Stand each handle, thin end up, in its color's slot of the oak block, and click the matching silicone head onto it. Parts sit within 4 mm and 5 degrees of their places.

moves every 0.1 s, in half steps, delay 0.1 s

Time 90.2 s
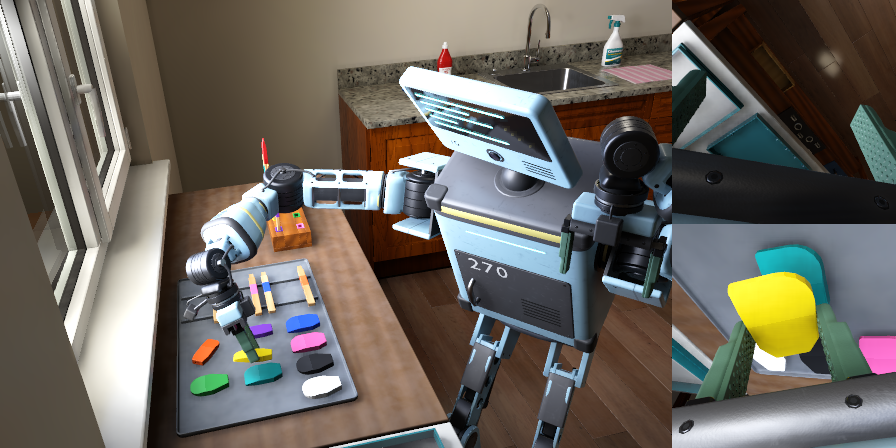C529 R444714498535589470488536592047e461655577 L597639437500600500579500439110e662621422

R442468590443516519500
R439466587446516523500
R434462588449516528500
R432458588452516535500
R432454590459514540500e561524578 Le498500500
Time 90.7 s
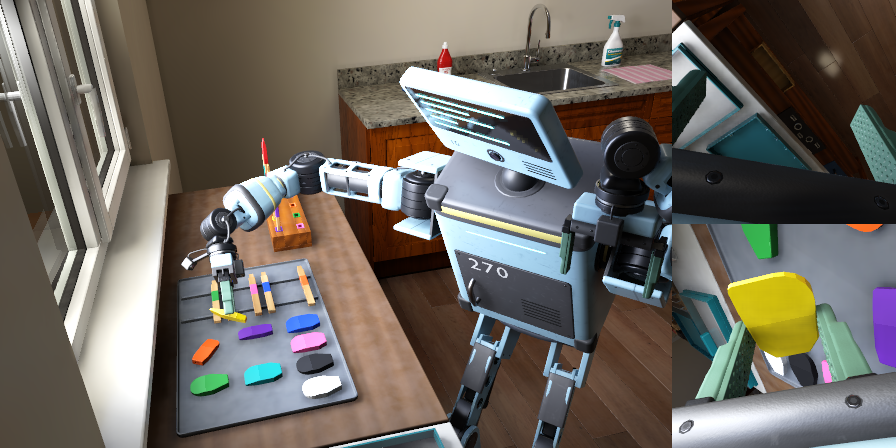C529 R427705522511566425487575564047e474661615 L597639437500600500579500439110e662621422

R434452592466514544500e558532563
R435452595476514546500
R441454596488514547500
R446452601496514548500
R452452604505514546500
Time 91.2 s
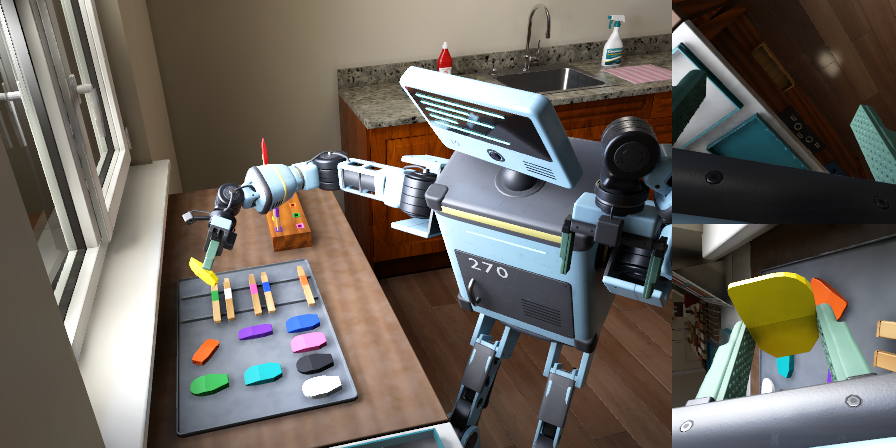C529 R410692548477544413460577550047e489668632 L597639437500600500579500439110e662621422

R457454607511514543500e539516527
R462454611516514542500e540516525
R471456610520514539500e536510522
R474456615523514536500
R477458618526514532500
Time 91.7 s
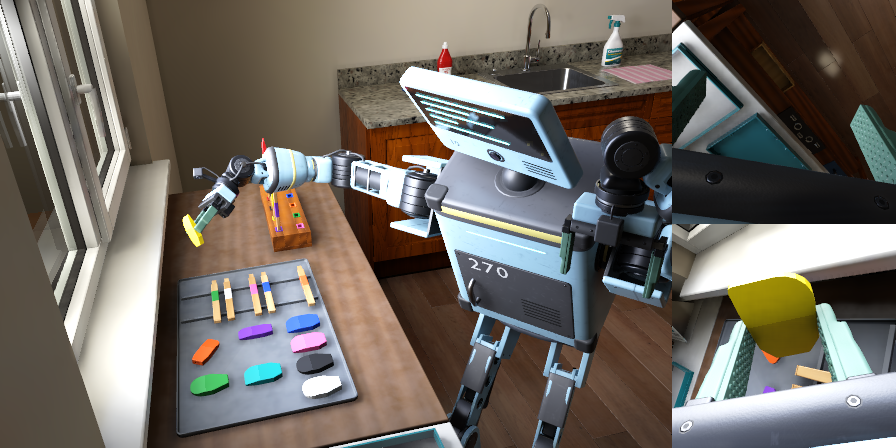C529 R399679578449540424442549565047e500672640 L597639437500600500579500439110e662621422

R482460615526514530500
R484458615527514528500e526498514
R488460618527514526500e518498510
R491462612526514524500e516496510
R494464605523512519500e515494507
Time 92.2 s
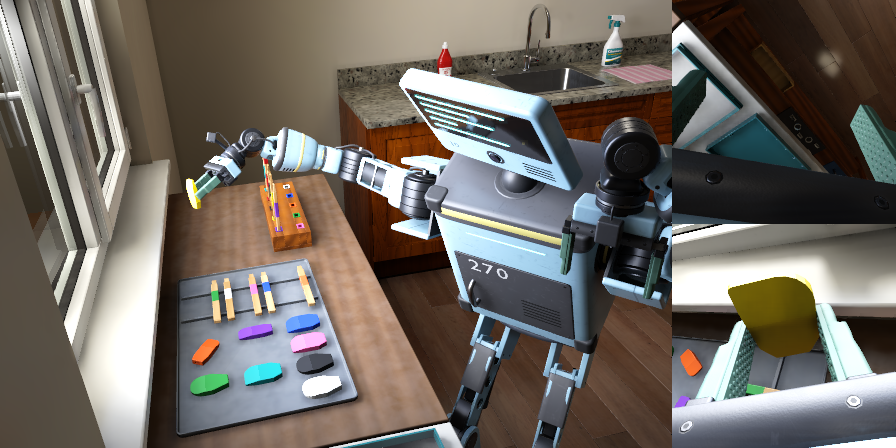C529 R395668610429540442443515580047e507671644 L597639437500600500579500439110e662621422

R497476583519510514500
R496482556512508511500
R498490530507504506500
hold
hold
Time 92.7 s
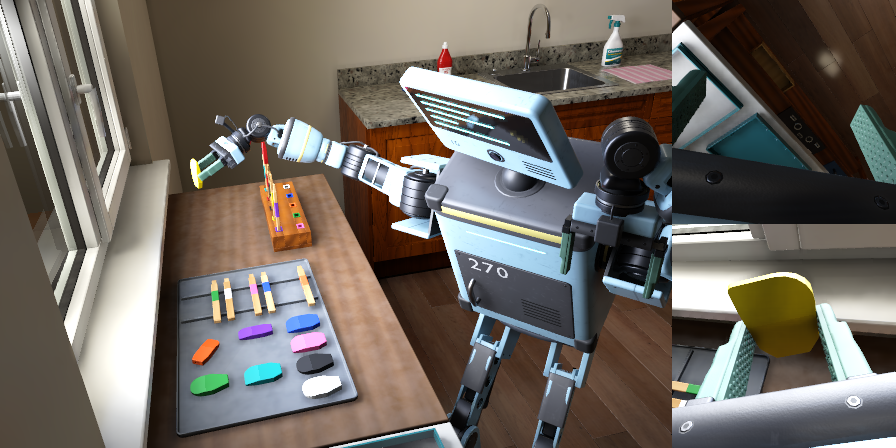C529 R394663627421539452448499585047e509669645 L597639437500600500579500439110e662621422

hold
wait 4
B501502496
B505507486
R502500498 B510514473
B516521460
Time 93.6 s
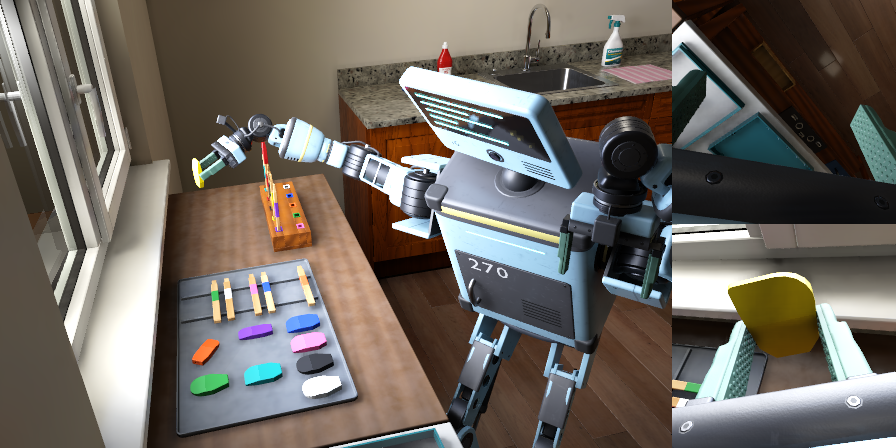C529 R396663630421539453449499586047e511669645 L596639436501600500578499438110e661621420

B520527449
B522530443
B523531440
B522530443
B520527448
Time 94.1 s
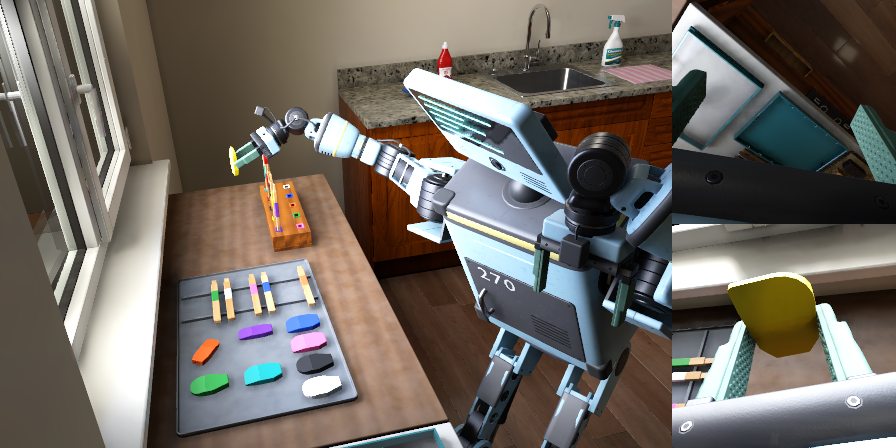C529 R420663649413539469466499594047e536669644 L580639422500600500565500424110e640621394

B516522457
B512515469
B506508484
hold
hold
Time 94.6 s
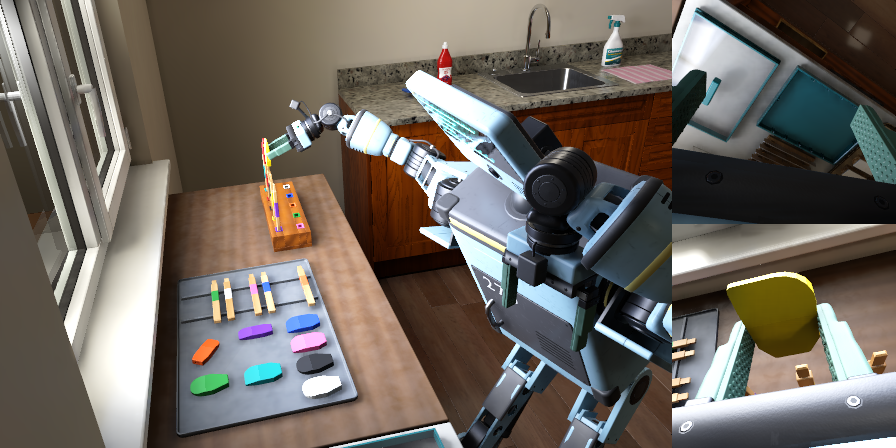C529 R440663661410539482480499598048e554669640 L565639413501600500554500416110e622621377

hold
hold
hold
hold
hold
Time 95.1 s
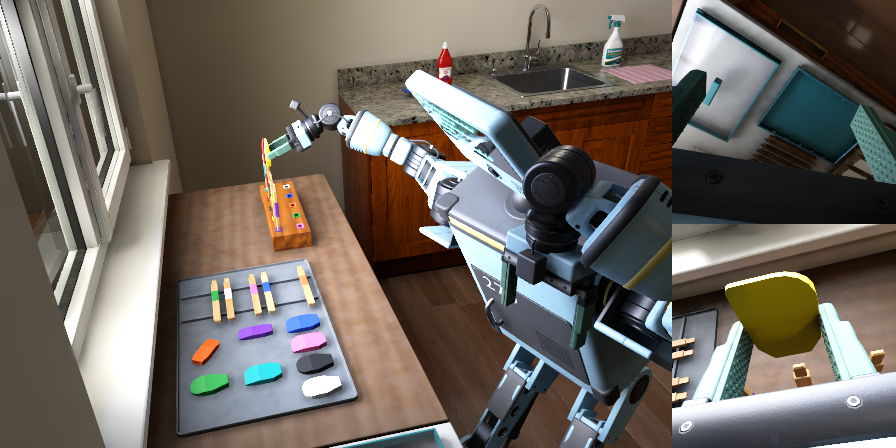C529 R440663661410539482480499598050e554669640 L566639414500600500554500416110e622621378

R502522502
R502542500
R502540500498500502500
R500528500
R500522500
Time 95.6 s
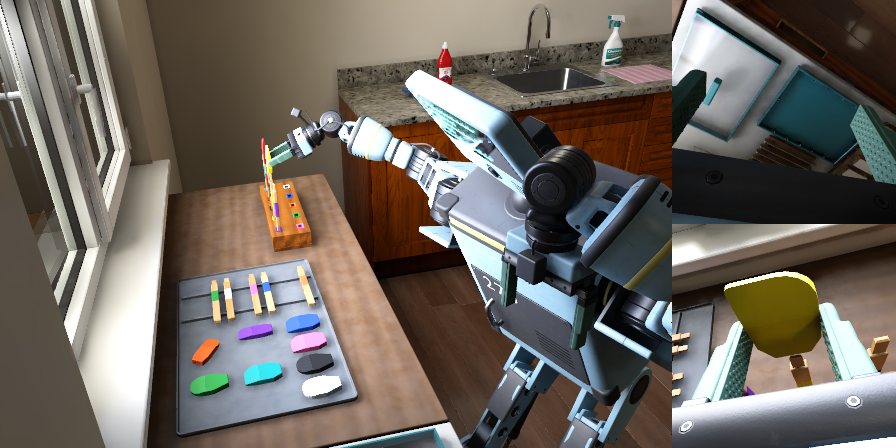C529 R440670662410539482480500598051e556672639 L566639414500600500554500416110e622621377

R500520500
R500514500
R500508500500500498500
hold
hold
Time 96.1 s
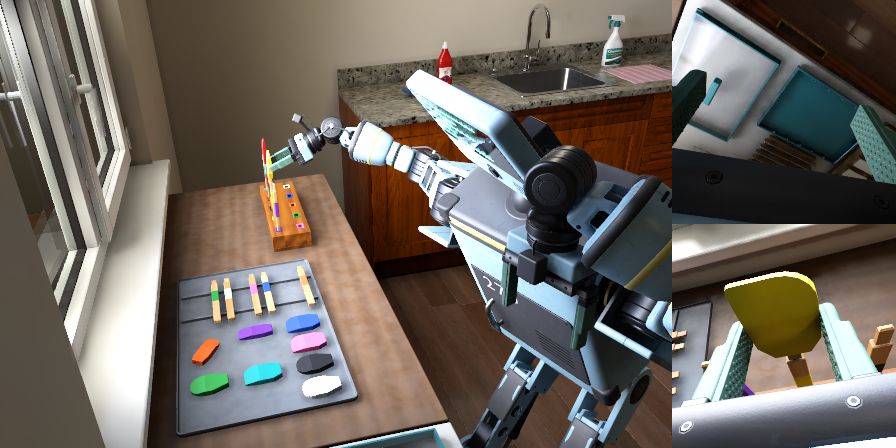C529 R440673662409538482480500598051e557674639 L566639414500600500554500416110e622621377

R500516500
R500526500
R500528502
R500530502
R500532502
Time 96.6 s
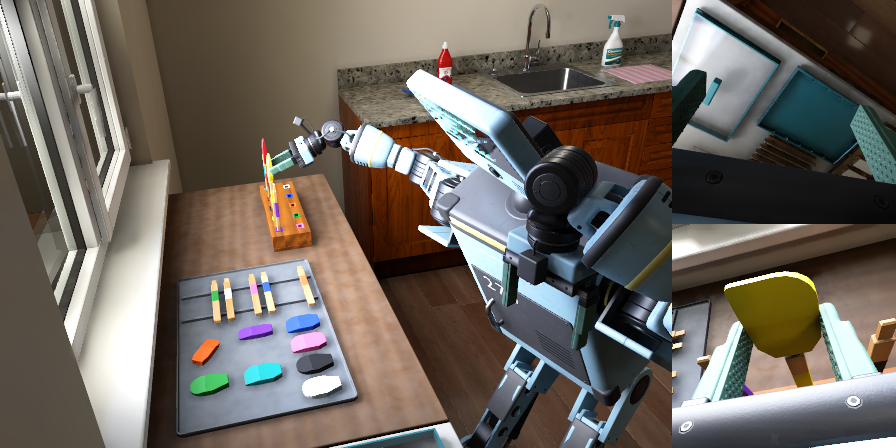C529 R440675661409536482480499598051e557675639 L566639413500600500554500416110e622621377

R497530504
hold
R500522502
R498514502
R497504504e492498500
R498496502
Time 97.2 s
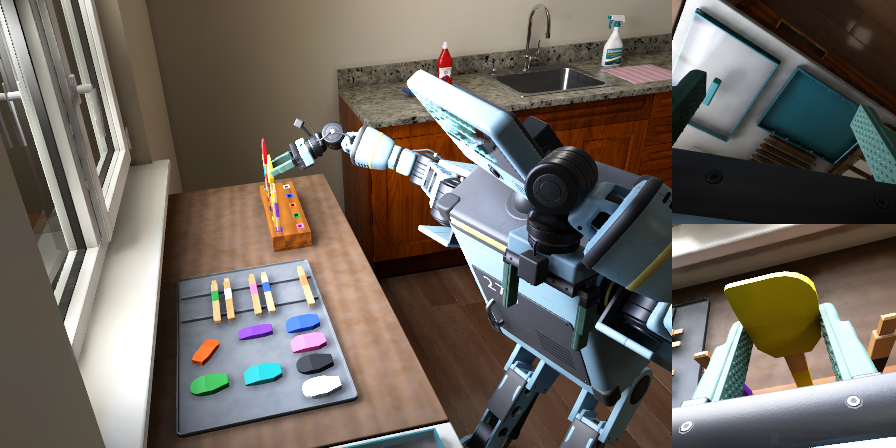C529 R440676661409537482480499598051e558676639 L566639413500600500554500416110e622621377

R498490502
R500488500
hold
hold
hold
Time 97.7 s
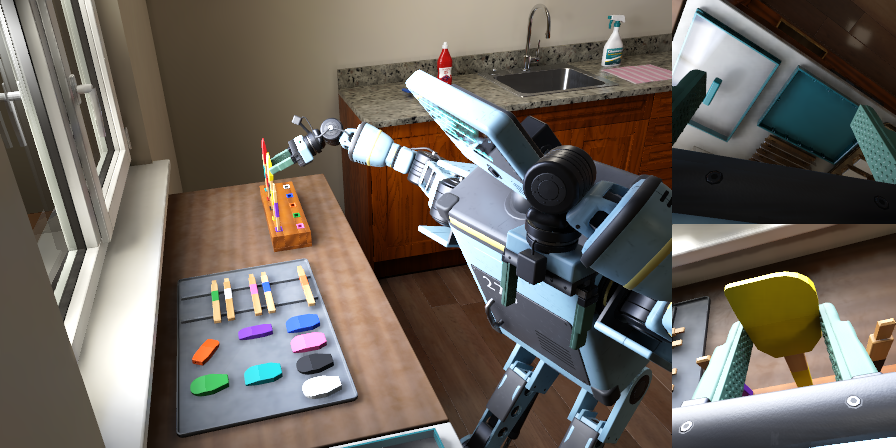C529 R440675662410539482480500598051e557675639 L566639414500600500554500416110e622621377

R500508500
R500516498
R500512500
R500506500
hold
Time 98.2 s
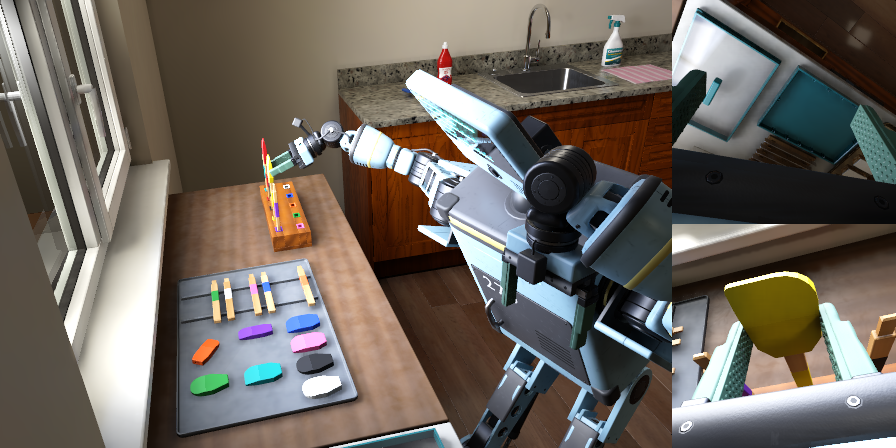C529 R440676662409538482480500598051e557676639 L566639414500600500554500416110e622621377

hold
R500506500500500498510
R500506500500500498509
hold
hold
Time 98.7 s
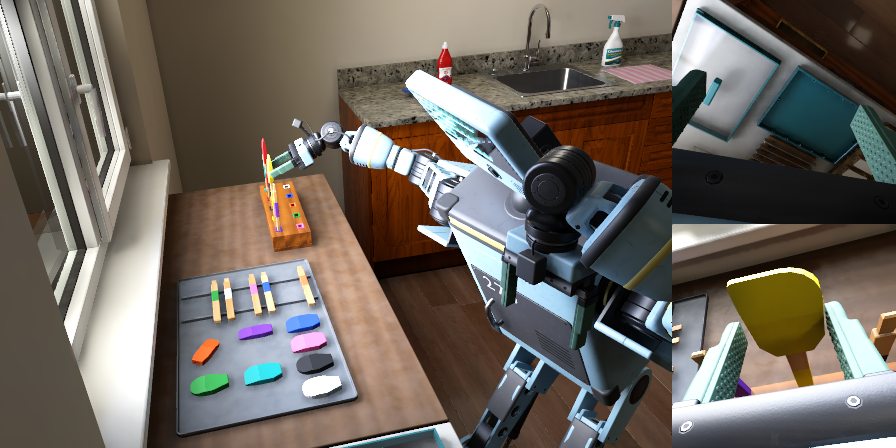C529 R440677661410539482480499598060e557676639 L566639414500600500554500416110e622621377

R504498501
R527488506
R551480502
R562494466498492500500
R559516423498482500500e564532489
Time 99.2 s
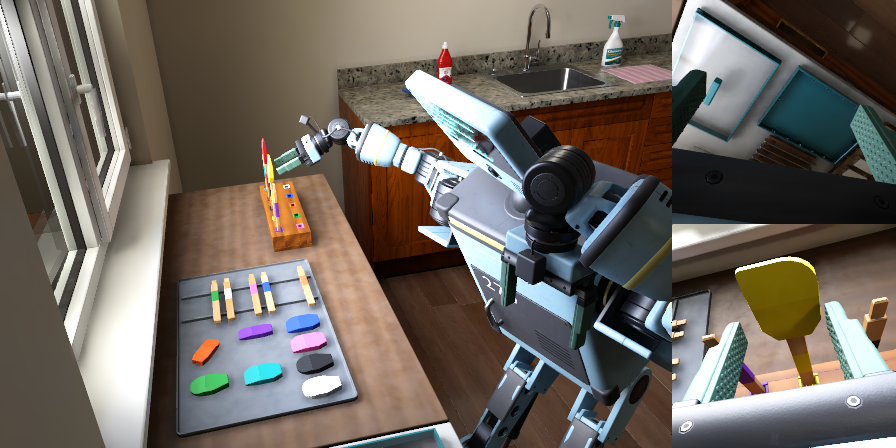C529 R447675661410539481480500598060e562675639 L566639414500600500554500416110e622621377

R541532392498478500500e552538486
R524540378496474497500e539528488
R510540373497474495500e522516492
R504540372497474493500e503510496
R497538371498472489500e487502501
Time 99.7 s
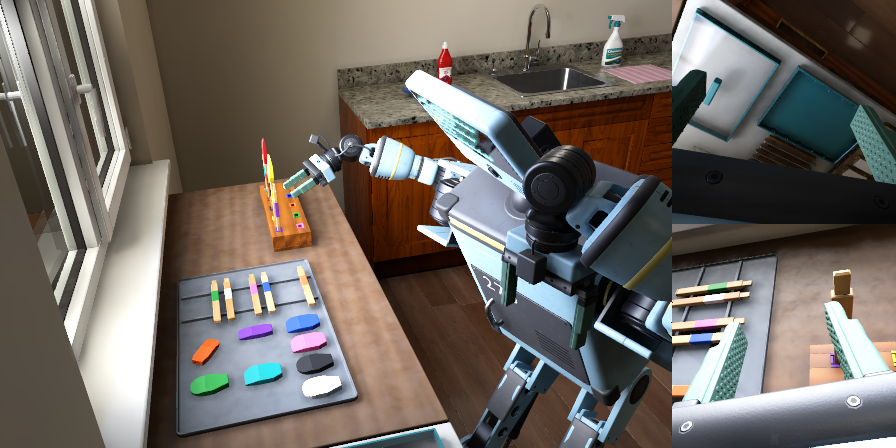C529 R456684631417540462460502592060e574682637 L566639414500600500554500416110e622621377

R490538371499472487500e470494506
R482538372499474484500e453482511
R479538375502474482500e440474512
R474536378505474478500e424468511
R472536380505476477500e407460507
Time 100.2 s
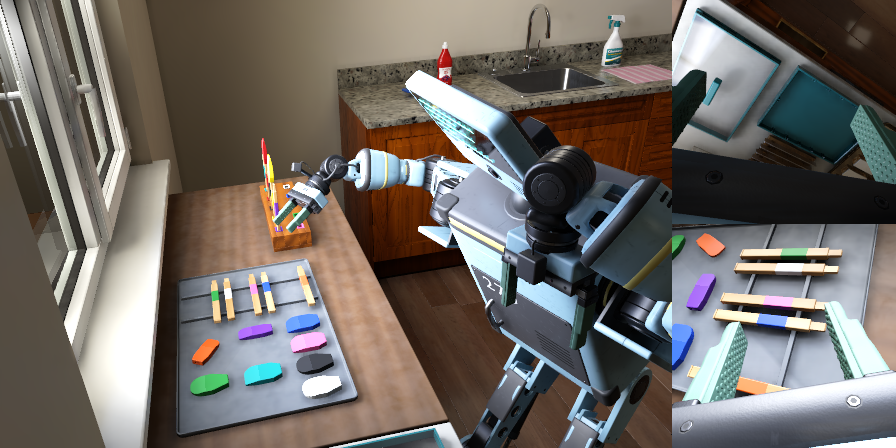C529 R452694597435551444439509579060e566679638 L566639414500600500554500416110e622621377

R467536383508478473500e392454500
R465536384511478468500e370458485
R458530387514480464500e357454470
R457534393516484461500
R455532394522488455500
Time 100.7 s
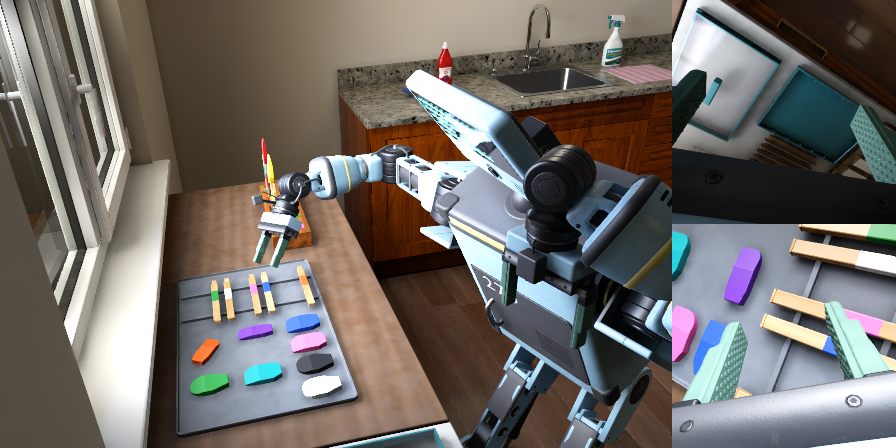C529 R442703565466572440429522567060e534667635 L566639414500600500554500416110e622621377

R454528398528492453500
R458524409535500450500
R463520421539508449500e373464367
R473514435542514454500
R480508449546518458500
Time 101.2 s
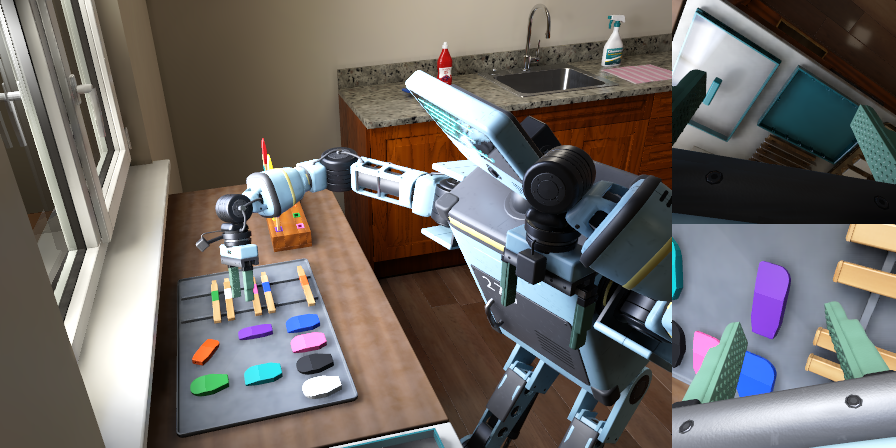C529 R432710540506593464442532575060e495657608 L566639414500600500554500416110e622621377

R488508461547524461500
R494504468548528465500
R505502478549530471500
R512504484546528475500
R518522493530518484500
